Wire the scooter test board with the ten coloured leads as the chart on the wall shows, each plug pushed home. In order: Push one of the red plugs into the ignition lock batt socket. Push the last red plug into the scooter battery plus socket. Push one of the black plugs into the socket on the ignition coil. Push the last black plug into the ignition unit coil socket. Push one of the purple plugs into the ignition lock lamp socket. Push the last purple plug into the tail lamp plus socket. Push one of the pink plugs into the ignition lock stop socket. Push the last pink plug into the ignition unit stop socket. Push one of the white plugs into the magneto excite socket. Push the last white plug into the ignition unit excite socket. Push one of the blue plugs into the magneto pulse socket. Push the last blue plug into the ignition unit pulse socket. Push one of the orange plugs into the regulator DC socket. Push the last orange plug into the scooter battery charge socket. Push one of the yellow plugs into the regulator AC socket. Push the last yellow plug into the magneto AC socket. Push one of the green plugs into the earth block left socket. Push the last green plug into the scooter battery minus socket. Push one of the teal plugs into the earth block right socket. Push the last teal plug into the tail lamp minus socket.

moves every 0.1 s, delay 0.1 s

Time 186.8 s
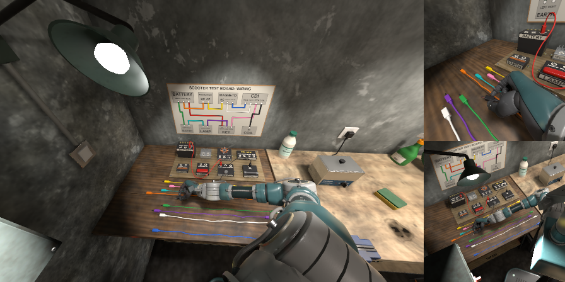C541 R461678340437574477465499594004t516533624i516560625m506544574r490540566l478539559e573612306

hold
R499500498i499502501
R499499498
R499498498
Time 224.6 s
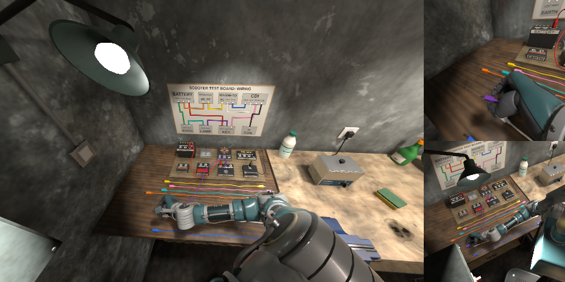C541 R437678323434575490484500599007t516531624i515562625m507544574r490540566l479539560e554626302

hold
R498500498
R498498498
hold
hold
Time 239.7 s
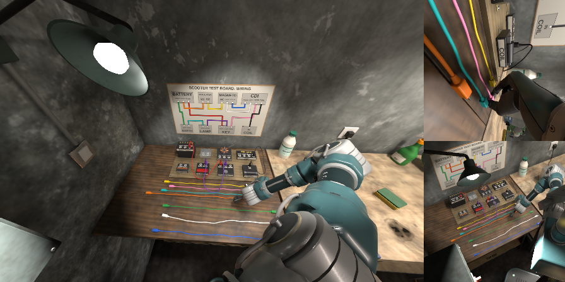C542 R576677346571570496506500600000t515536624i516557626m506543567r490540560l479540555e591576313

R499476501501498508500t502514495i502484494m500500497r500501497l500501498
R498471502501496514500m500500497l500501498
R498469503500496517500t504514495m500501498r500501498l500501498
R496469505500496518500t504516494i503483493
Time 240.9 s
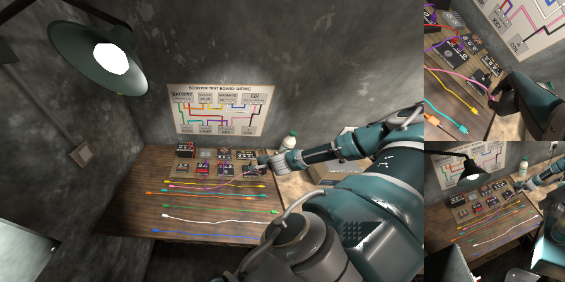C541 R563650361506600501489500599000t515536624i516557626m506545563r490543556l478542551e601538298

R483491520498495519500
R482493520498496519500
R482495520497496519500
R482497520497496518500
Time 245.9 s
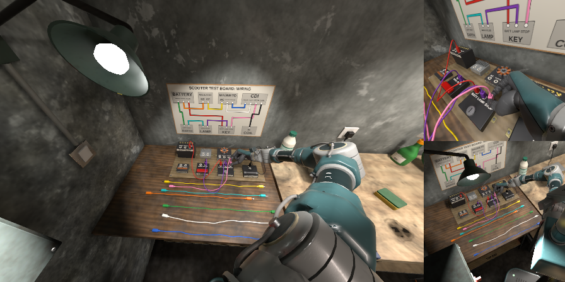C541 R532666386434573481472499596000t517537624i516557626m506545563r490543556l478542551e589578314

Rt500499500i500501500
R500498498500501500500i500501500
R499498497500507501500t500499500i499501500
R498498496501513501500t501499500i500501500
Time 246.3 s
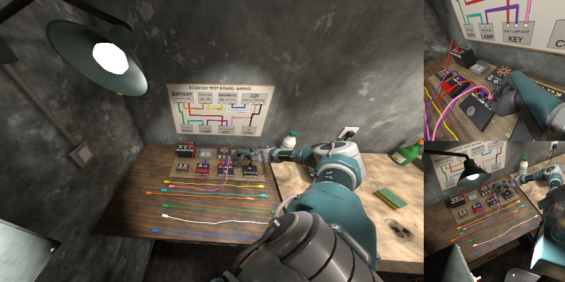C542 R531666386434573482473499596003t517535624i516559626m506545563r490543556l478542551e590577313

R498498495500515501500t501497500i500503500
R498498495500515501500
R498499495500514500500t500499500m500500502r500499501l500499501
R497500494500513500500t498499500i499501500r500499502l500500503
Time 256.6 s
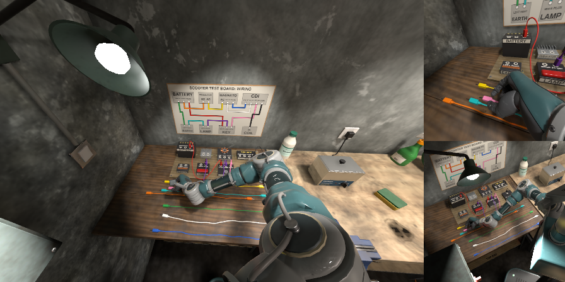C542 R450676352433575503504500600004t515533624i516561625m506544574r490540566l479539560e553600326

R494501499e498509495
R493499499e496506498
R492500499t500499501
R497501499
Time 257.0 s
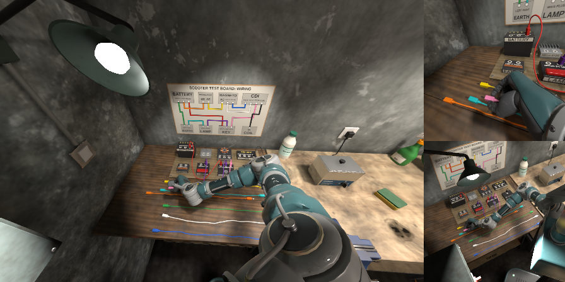C541 R447677352433574503504500600004t515533624i516561625m506544574r490540566l479539560e551603325

R502501499
hold
R501501498t498499500
Rt497499500
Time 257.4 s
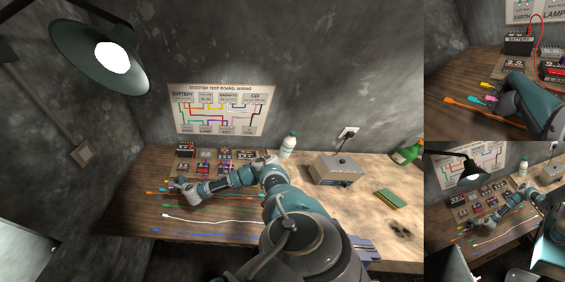C541 R447677352433574503504500600004t517533625i516561625m506544574r490540566l479539560e551603325

Rt496499500
hold
R501499499t495499500
R501498498
Rt495498500
hold
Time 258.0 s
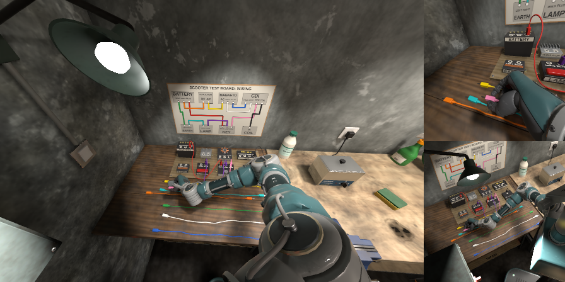C541 R448677352433574503504500600004t515533624i516561625m506544574r490540566l479539560e551603325

hold
R500499499
hold
hold
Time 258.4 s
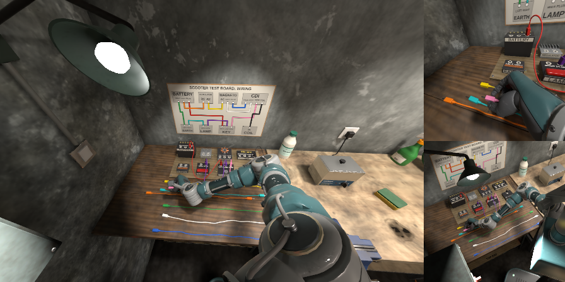C542 R448677352433574503504500600005t514533624i516561625m506544574r490540566l479539560e551603325

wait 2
Rt500505500i500496500
Rt501505500
Rt501506500i501495500
Rt501508498i501493498
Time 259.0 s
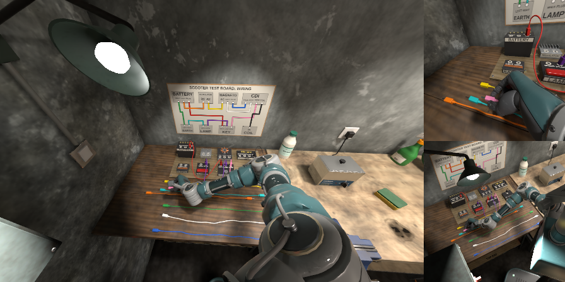C541 R448677352433574503504500600002t515535625i516559626m506544574r490540566l479539560e551603325

Rt502521492i503480492m500500497r500500498l500500498
Rt504532485i506469485r500500497
Rt505535483i507467482m500500497r500500497l501500497
Rm500500497r500500497
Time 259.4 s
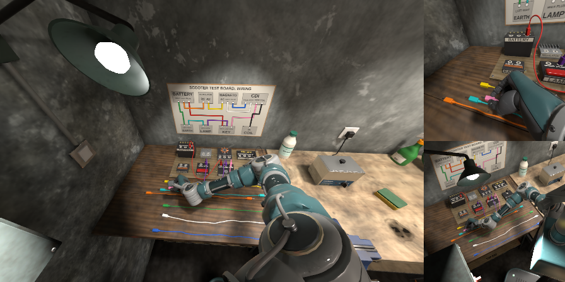C542 R448677352433575503504500600000t515537624i516557626m506544572r490540563l478539558e551603325

Rm500500497r500500497l501501498
Rm500500497r500500497l501500498
R500493499500500499500m500500497r500500497l500500498
R502484499500499498500
R506472501500499495500m500500497r500501497l500500498
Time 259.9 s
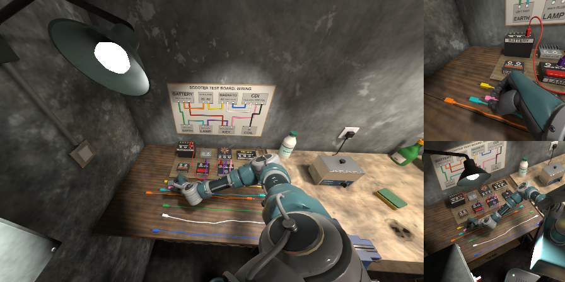C542 R448675352434575503504500600000t515537624i516557626m506544567r490540559l479540554e552602325

R512463501500498490500
R521459503500496485500m500500497l500501498e515461514
R532462505500495483500e521457511
R540467507501496482500m500501498r499501499l500501499
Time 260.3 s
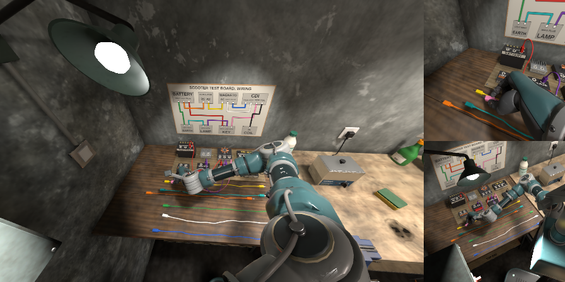C542 R455661354447585501500499600000t515537624i516557626m507544564r490541557l479540552e557591329

R545474507501496482500
R547479507502495482500
R549483508502495482500r500502499l500501499
R550487508503495482500
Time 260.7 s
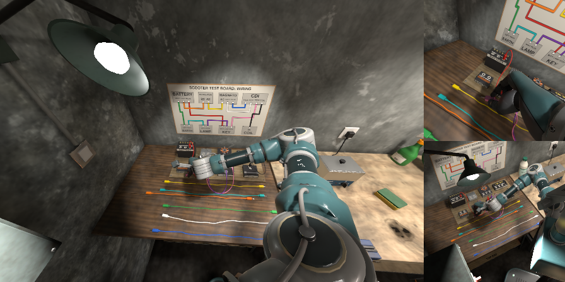C542 R475651357471596500493498600000t515537624i516557626m507545563r490542556l478541551e568577329

R550489508503496482500
R550492507504496482500
R550494507504495482500
R550497507505495482500
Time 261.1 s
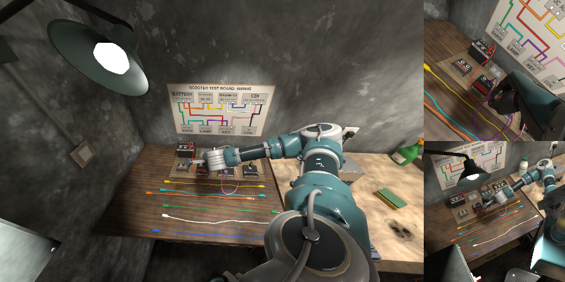C542 R498647361497600503485496599000t515537624i516557626m507545563r490543555l478542550e579570324

R551498508505495483500
R551500509505495483500
R550500511506495483500
R548500515507495483500
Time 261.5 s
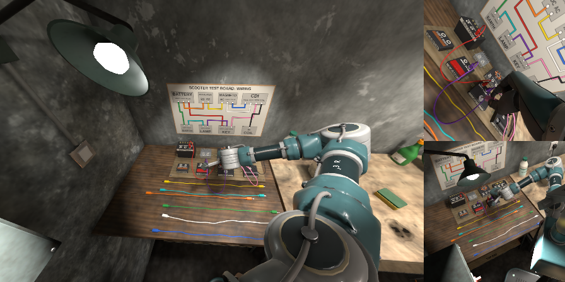C541 R523646366524596512475494597000t515537624i516557626m507545563r490543555l478542550e590564316

R546500520507495483500
R543501526507495483500
R538501532508495484500
R534501537508495484500
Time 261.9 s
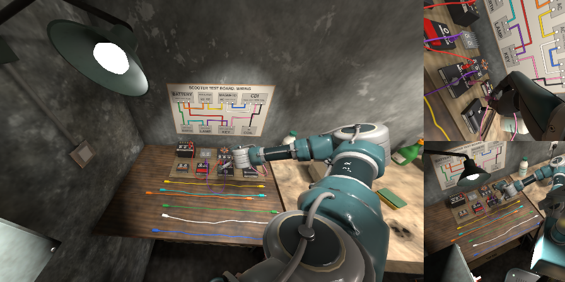C541 R543647378545586524466491594000t515537624i516557626m507545563r490543555l478542550e594562312

R531501540509495484500
R528503539509495485500
R525507536508495487500
R520511530506496490500e490507510
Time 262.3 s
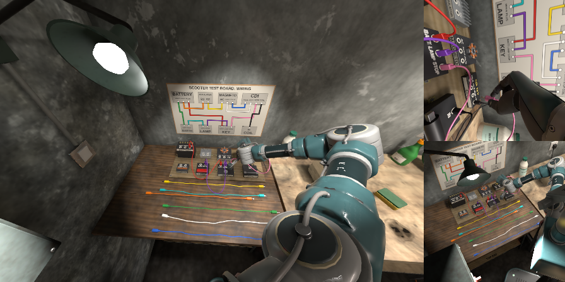C542 R556648396560571537457489590000t515537624i516557626m507545563r490543555l478542550e591565315

R514515521e488506511
R508512512e491507507
R504507503501500500500e496505503
Re498501502
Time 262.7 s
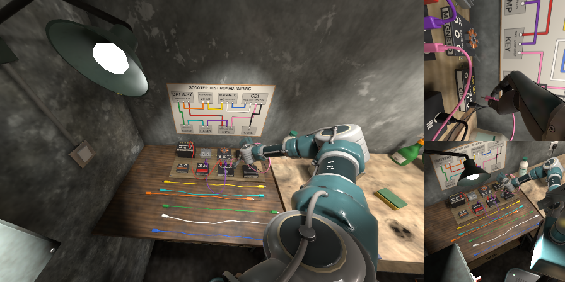C542 R561653402563567540455489589000t515537624i516557626m507545563r490543555l478542550e588567317

hold
R499498499
hold
hold
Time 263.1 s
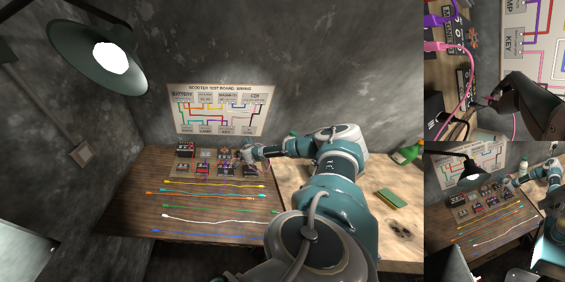C542 R561653402562567541455488589000t515537624i516557626m507545563r490543555l478542550e587567318

R498506500498500499500
R497514501497500498500
R498518501496500497500
R499518501496500497500
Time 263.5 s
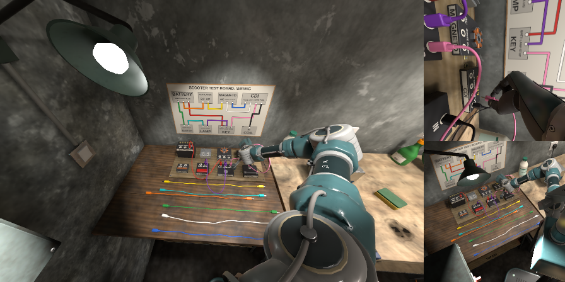C542 R560657403564567539455492589000t515537624i516557626m507545563r490543555l478542550e585568319

R499512500
R499507498
R500505498
R501504498
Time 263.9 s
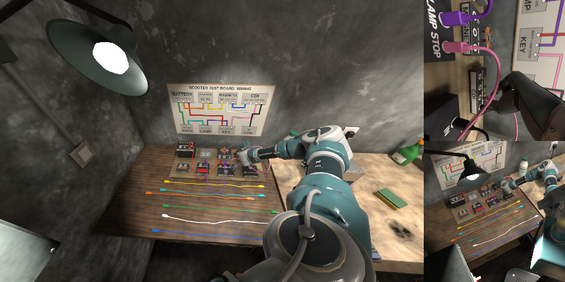C542 R560663403565566537455495589000t515537624i516557626m507545563r490543555l478542550e582571322

R500502499
R500501499
hold
hold
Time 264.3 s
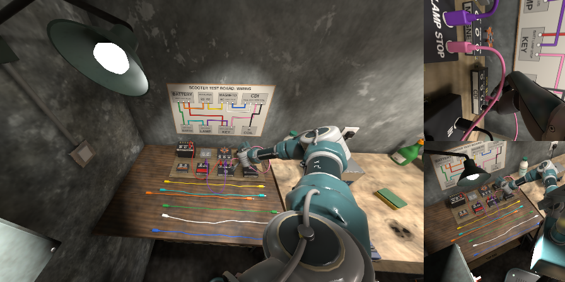C542 R560663403565566537455495589000t514537624i516557626m507545563r490543555l478542550e582571322

R502504498t506535482i507466481
R503509497
R504512497t507536481i508465480
R506512496
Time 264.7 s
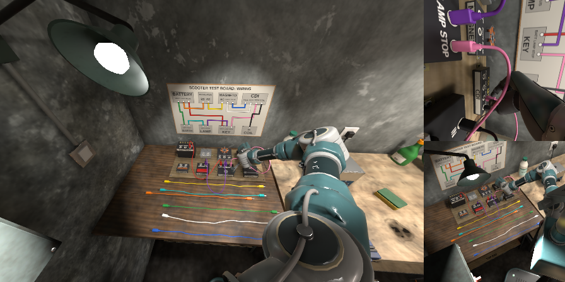C541 R560665404565566537455494589000t512538624i516558626m507545563r490543555l478542550e581573323

R507515495
R508517496
R507513497
hold
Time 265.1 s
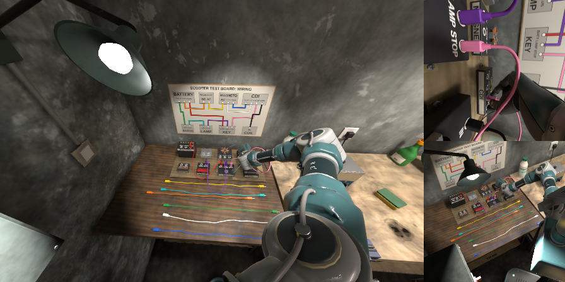C541 R561667404565566538455493589000t511540623i516559626m507545563r490543555l478542550e581574324

R507512498t509533483i508463480
hold
R507510498t507526489i506471487
R504504499t503509497i502489497
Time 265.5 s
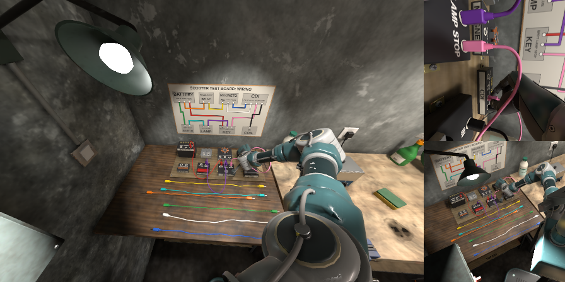C541 R561668404565566538455493589000t510540623i515560626m507545563r490543555l478542550e581574324

R500497498500500500500t501499500i500500499
R494490495t501498500i500501500
R489481490t500498500i500501500
R488466486500502500500t500498500i500501500
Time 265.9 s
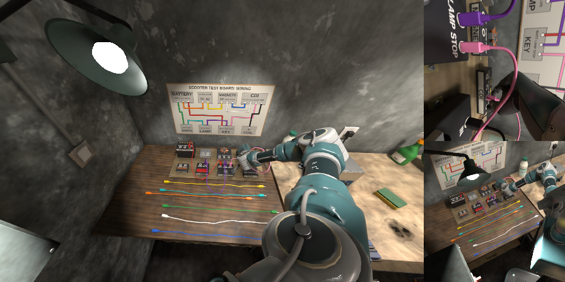C542 R559665401565566538455493589001t510538623i515562626m507545563r490543555l478542550e581573322

R492459481500504500500t501495500i500502499m500500502r500499502l500499501
R500466469499505500500t503495501i500501499m500499505r500498504l500499503
R507478456499507500500t504496501m500498508r500498507l501498506
R511489449499508500500m500499504r500500505l501499504
